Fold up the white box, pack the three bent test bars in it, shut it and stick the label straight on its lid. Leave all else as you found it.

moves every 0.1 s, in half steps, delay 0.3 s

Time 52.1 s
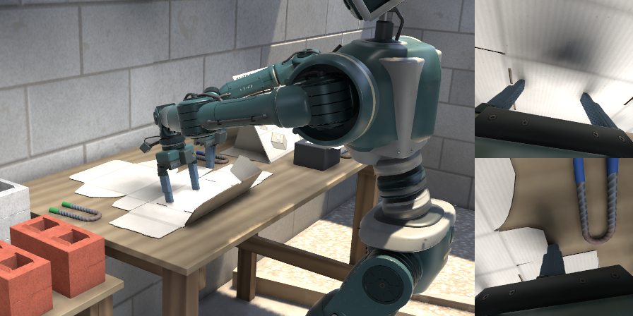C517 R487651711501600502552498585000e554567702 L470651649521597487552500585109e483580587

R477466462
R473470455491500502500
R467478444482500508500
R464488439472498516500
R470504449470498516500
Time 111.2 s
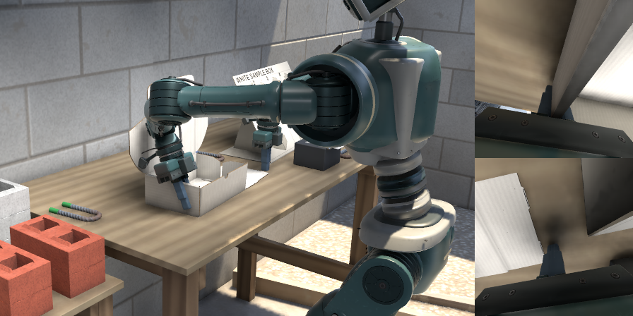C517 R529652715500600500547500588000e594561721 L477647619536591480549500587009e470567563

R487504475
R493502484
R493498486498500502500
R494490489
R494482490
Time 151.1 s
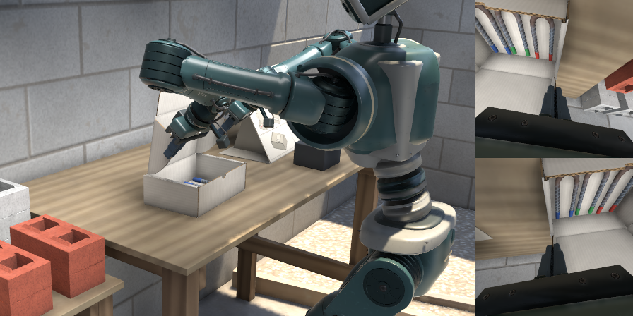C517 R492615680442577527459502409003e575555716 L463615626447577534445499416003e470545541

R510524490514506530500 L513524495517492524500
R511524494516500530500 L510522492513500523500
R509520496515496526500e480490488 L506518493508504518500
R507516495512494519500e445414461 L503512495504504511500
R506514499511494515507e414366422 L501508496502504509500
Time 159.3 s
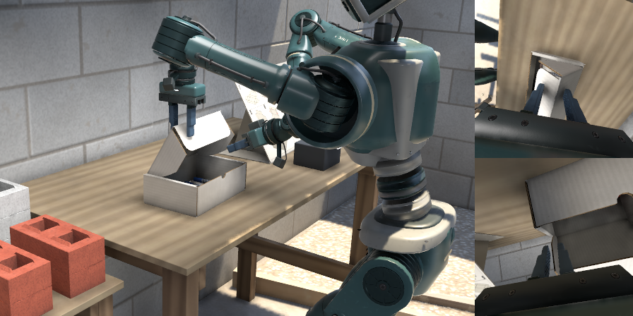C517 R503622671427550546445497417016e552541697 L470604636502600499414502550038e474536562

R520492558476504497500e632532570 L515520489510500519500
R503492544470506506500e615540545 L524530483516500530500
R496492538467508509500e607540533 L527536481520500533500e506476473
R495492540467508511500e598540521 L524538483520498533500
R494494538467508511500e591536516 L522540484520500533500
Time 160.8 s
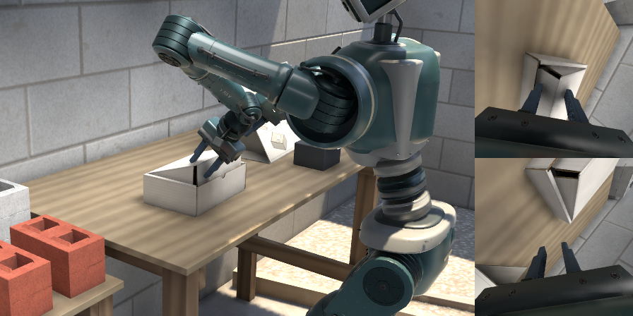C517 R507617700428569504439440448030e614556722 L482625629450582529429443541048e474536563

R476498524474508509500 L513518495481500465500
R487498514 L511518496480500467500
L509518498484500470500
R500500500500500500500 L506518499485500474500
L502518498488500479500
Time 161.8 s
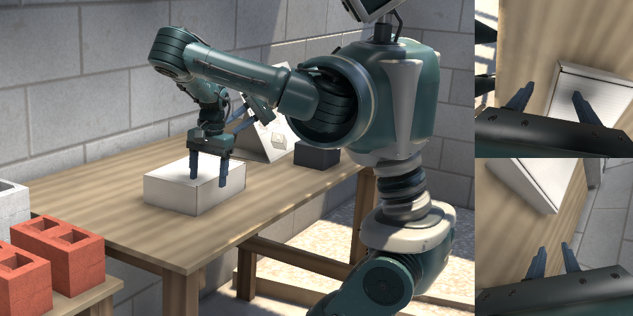C517 R500617707422561491443423474030e612556722 L487632626498600501413497550075e472542561

hold
hold
hold
hold
hold
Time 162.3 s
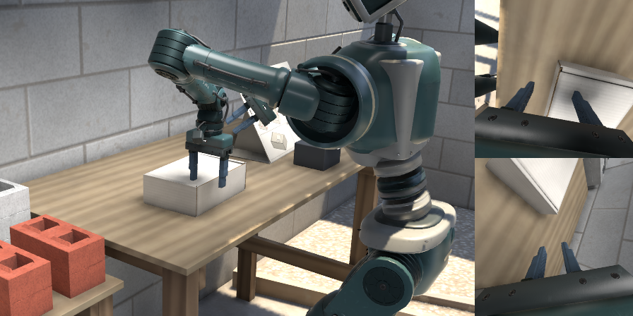C517 R501617707422561491443423473030e612556722 L487632626499600501413498550074e472542561

R496502501
hold
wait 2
R501504494492494509500 L500488500e502490498
R500504490484490517500e516522499 L500462500497500495460
R500502490481494522500 L483452513498500498460
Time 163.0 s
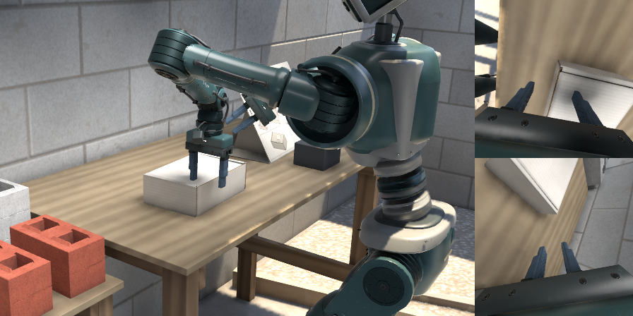C517 R500617707422561491443423473030e612556722 L487633626498600501413498550074e472542561

R501500488482496525500 L465460527500500500460
R500500490485500523500 L454474535500500500460
R498502498487504522500 L458480534500500500460
R498498498489506520500 L462480533500500500460
R498500500491508521500 L461480530500500500462
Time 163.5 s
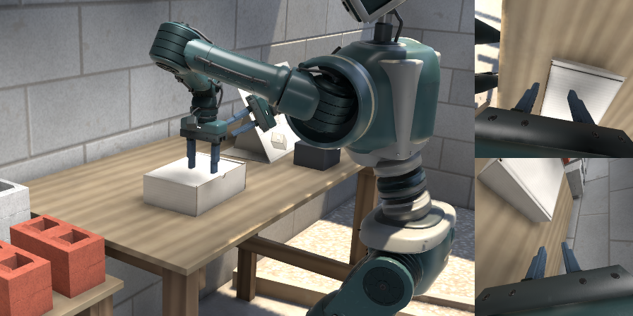C517 R500617705414546479457411482030e616564722 L482624629500600500413500550052e473539561

R498500502493510521500 L458480532
R499504504493514521500 L456478533
R499502506493518521500 L451476538
R500504508493522523500 L448474542
R500504510495524523500 L463482531
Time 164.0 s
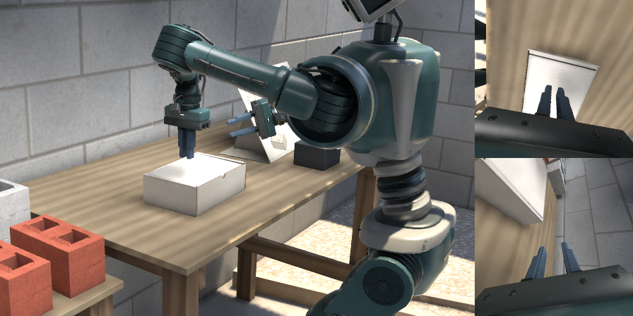C517 R500617705406528483473404491030e623580718 L472619637501600500413501550007e473540565

R502508511495528522500 L483492513
R500506508496530518500
R503506505497530514500e505564448
R533504497498526508500
R576504490499518504500
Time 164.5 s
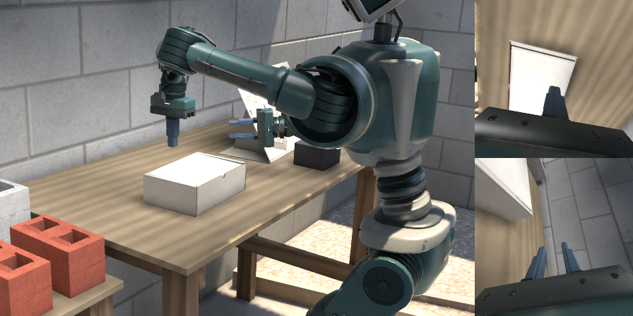C517 R500619707400509502491400499030e628602706 L463615644501600500413501550000e475542572

R599500485500514500500
R604500484500512500500
R602500483500512500500
R602502483498512500500
R600500481498512500500
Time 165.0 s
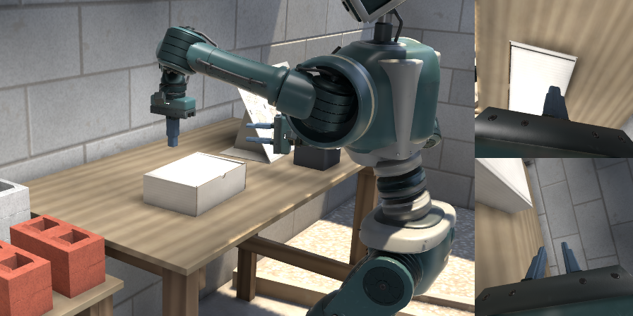C517 R515619705402504520496400501030e641610694 L463614644500600500413500550000e475542572

R600500481500510502500
R602500481500510500500
R602502481500512500500
R600500481500512500500
R600500481500512500500
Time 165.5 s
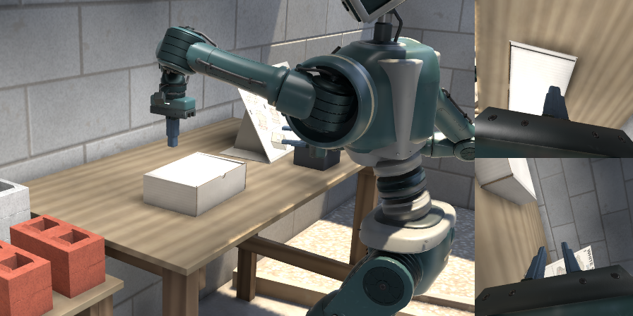C517 R542619700405505530496400502030e663609665 L463615644500600500413500550000e475542572

R598500480500510500500
R598500482500510502500
R598502491500510502500
R597506505500510502500
R587512531500510502500
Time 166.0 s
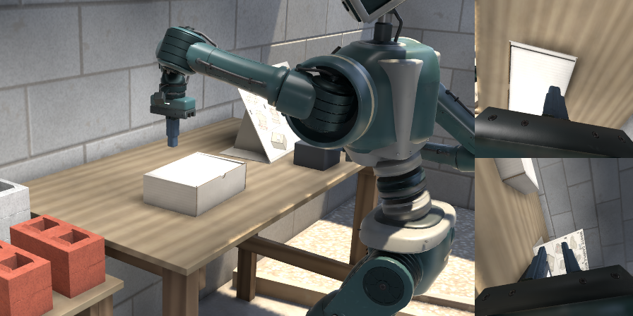C517 R569619695408507540494400502030e663605617 L463615644500600500413500550000e475542572

R576518557498512502500e494522511
R564520575500512500500e487546530
R556524580500510500500e489550543
R535536577498510500500e493546552
R509548572498512500500e493544552
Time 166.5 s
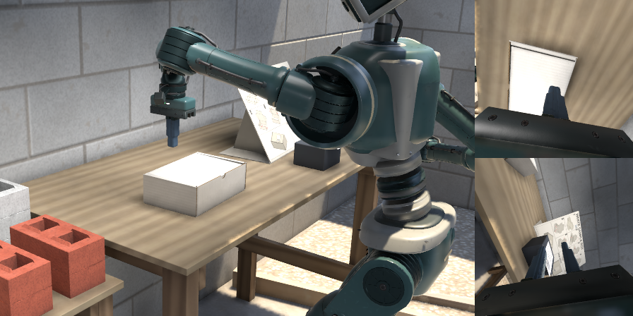C517 R592622703413507548494400503030e659601604 L463615644500600500413500550000e475542572

R494538546
R494518519
hold
hold
hold
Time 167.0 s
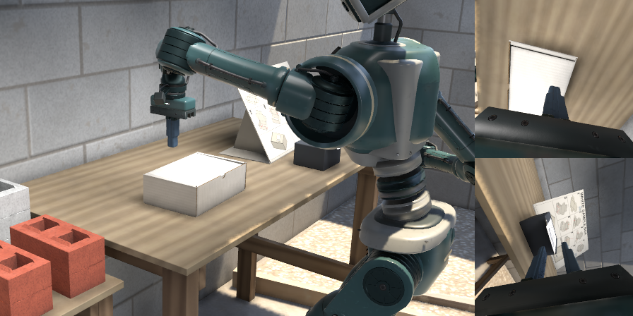C517 R597630719417507555494400504030e657612616 L463615644500600500413500550000e475542572

hold
R500500498
R502498498
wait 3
R483508511
R465514521
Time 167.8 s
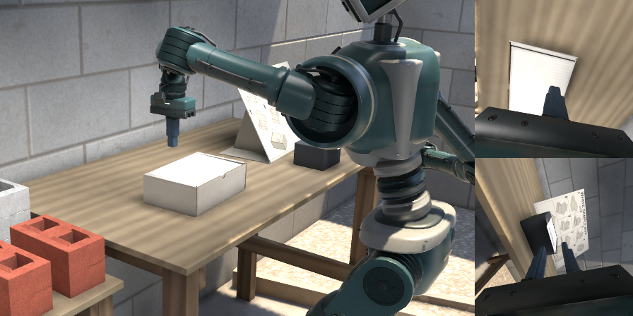C517 R597630719417507555494400504030e657612616 L463615644500600500413500550000e475542572

R455512529
R455506529500498500485
R462502523
R474502517
R488500510
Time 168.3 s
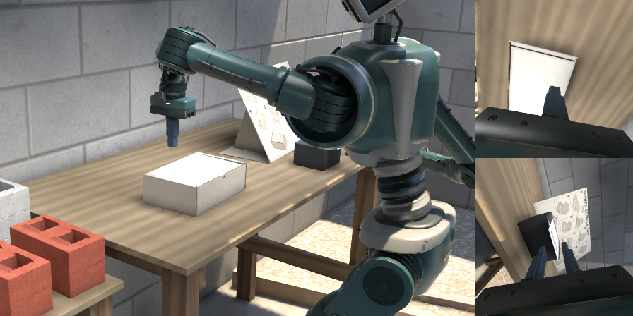C517 R590632724417507555494400504030e656615620 L463615644500600500413500550000e475542572

R495500503
hold
hold
R500500500
hold
hold
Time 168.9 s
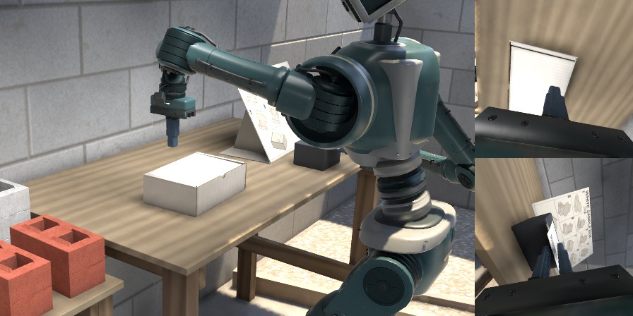C517 R586633727417507555494400504015e656617626 L463615644500600500413500550000e475542572

R500500500500500500496
hold
hold
R500500500500500500497
hold
R500500500500500500497
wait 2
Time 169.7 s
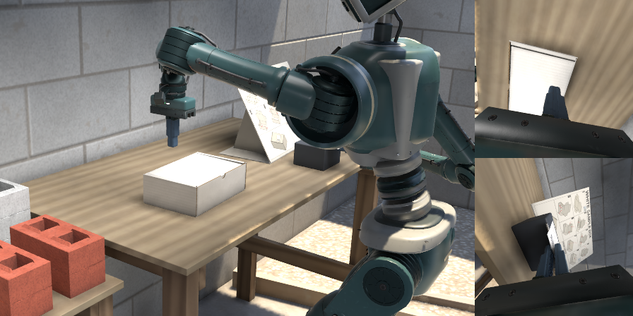C517 R586632727417507555494400504006e656617626 L463615644500600500413500550000e475542572

R500496500
R500482500
R507460497
R514442493
R521430488
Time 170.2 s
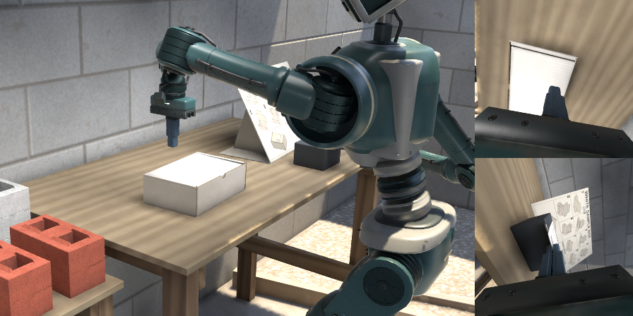C517 R586631727416507555494400503000e656617626 L463615644500600500413500550000e475542572

R523426489
R517440489
R508470493
hold
R500500502
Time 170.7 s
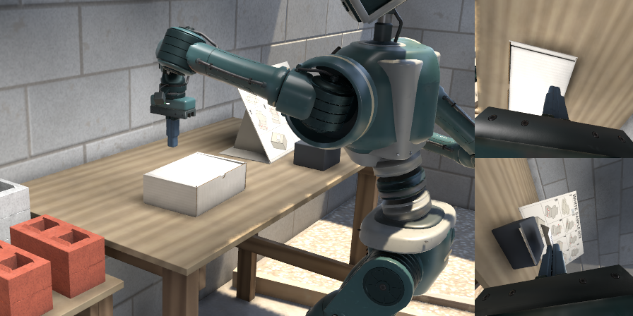C517 R589616724416507554494400504000e664608625 L463615644500600500413500550000e475542572

hold
R479500493
R441500481
R410498472
R400498470498500498500
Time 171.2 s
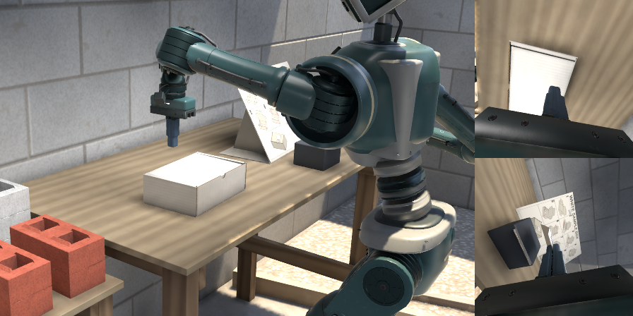C517 R589613724416507554494400504000e666606625 L463615644500600500413500550000e475542572

R402498471
R402498469
R402500469500498500500
R402502469
R402500471498498498500
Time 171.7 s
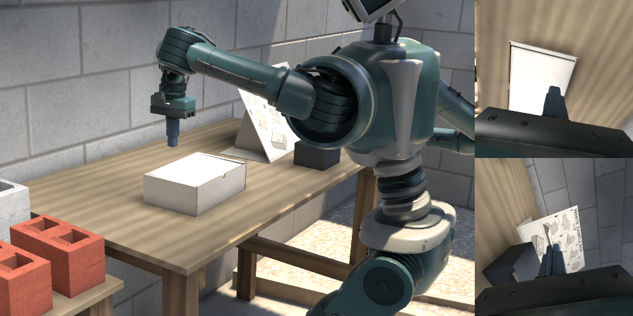C517 R566613716416508554493400504000e672601640 L463615644500600500413500550000e475542572

R400500468
R401502466498498498500
R401502464
R403500457498496498500
R406498445
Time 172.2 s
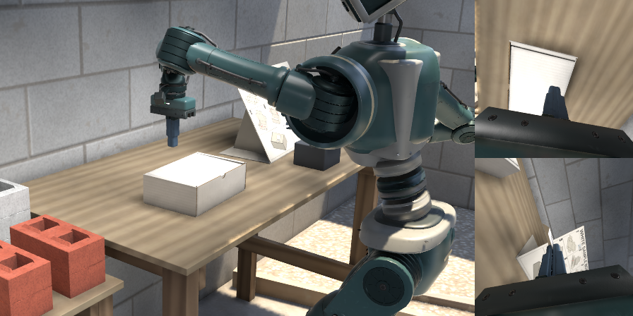C517 R540613708416508553493400504000e663601678 L463615644500600500413500550000e475542572

R414498434
R423496422500496500500
R433494414
R439494411500496500500e416550453
R442494410
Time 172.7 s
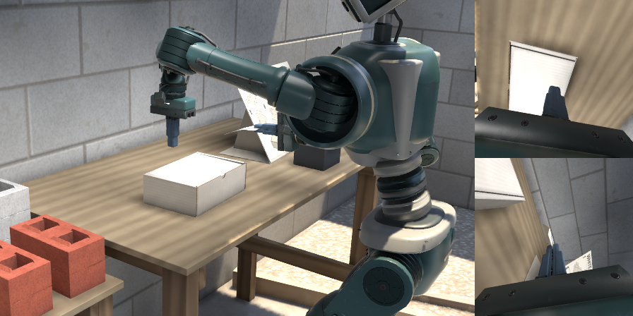C517 R517613695416509553492400505000e637621683 L463615644500600500413500550000e475542572

R444494410
R444498410498498500500
R446502411
R446508411500498498500
R447516413500498498500e438506454
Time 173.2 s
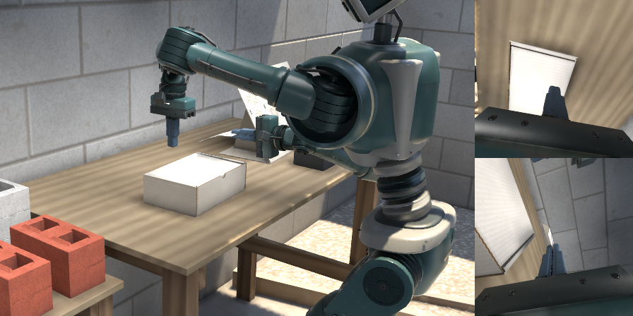C517 R502613672415510552492400505000e615634669 L463615644500600500413500550000e475542572

R459516432e453500473
R481510465500498500500
hold
hold
hold
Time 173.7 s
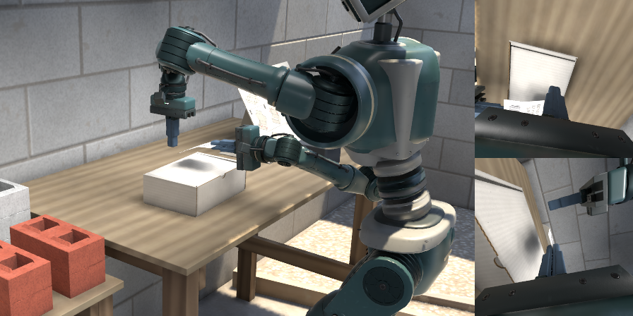C517 R489616652414511551491401505000e599637655 L463615644500600500413500550000e475542572

hold
hold
R500500502
hold
R500500502
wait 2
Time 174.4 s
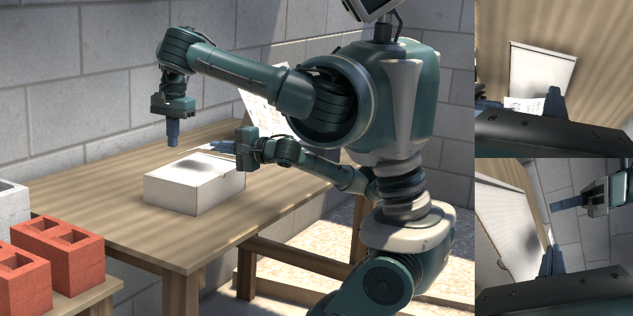C517 R489616652414511550491401505000e598637654 L463615644500600500413500550000e475542572

R497520503 L513502523
R496540507 L528506549
R498546508 L537508563
R502538500 L534512561
R505530495e507500506 L526526549e524516550
R507522495e503500513 L519544535
Re500500510 L510560519500502500500
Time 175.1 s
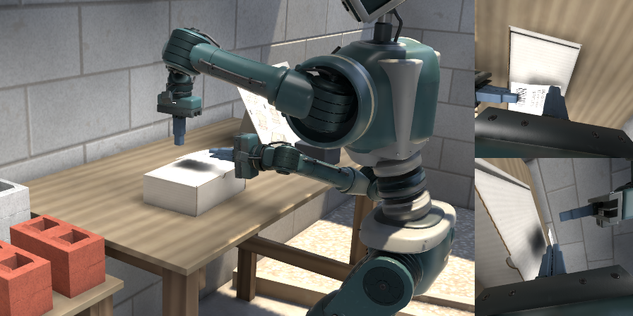C517 R489622653414511550491401505000e600637655 L467615652500600500413500550000e477544580

R500504498 L503564507
L500550500
L500532500
L500522500
L500522500
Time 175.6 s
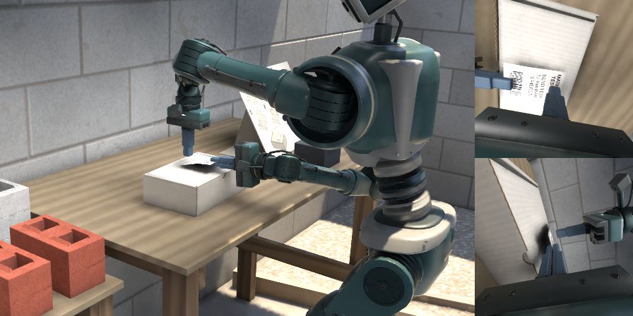C517 R490627653414511550491401505000e601637657 L472627660500600499414501551000e481551589

R500498500 L500518500
hold
hold
R500492500498502502513
R502488500
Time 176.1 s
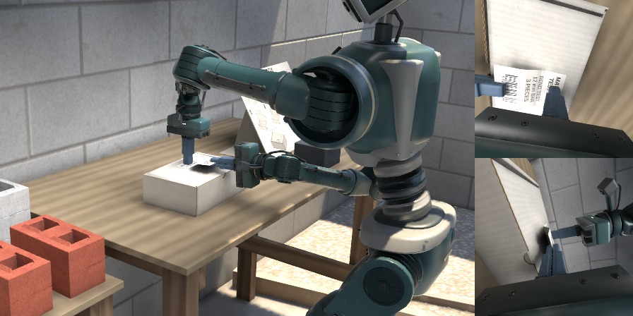C517 R490627653414511550490401505000e601637657 L472631660500600500414500551000e481553590

R500490500
R504498501
R524498493e516498512
R549498490500500500517e528494533 L500514500
R555496520e542490552 L502500498
